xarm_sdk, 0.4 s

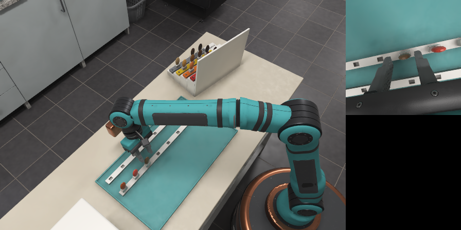R 596 462 103, -33 -4 -94, -13 99 0, 38. Base. Camera 150 753 1096, 42 -41 -81, -70 -72 0
arm.set_servo_cartesian([595.9, 462.0, 103.1, -179.9, -19.7, -172.7])
arm.set_gripper_position(293)
base.move(0.0, 0.0, 0.0)

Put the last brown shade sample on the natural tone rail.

arm.set_servo_cartesian([595.4, 461.9, 50.3, -179.9, -19.7, -172.7])
base.move(0.0, 0.2, 0.0)
